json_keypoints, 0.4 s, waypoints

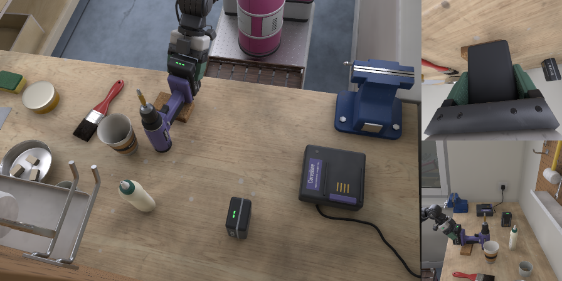R 692 -95 984, 63 -12 -77, 18 98 0, 72. Camera 1217 180 1734, -40 -19 -90, -23 97 -10
{"arm": {"points": [617.0, -81.0, 1076.2, 683.8, -140.0, 983.6, 700.5, -49.6, 983.7]}}

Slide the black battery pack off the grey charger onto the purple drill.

{"arm": {"points": [617.8, -81.2, 1052.8, 685.8, -135.4, 960.5, 700.7, -54.9, 960.6]}}
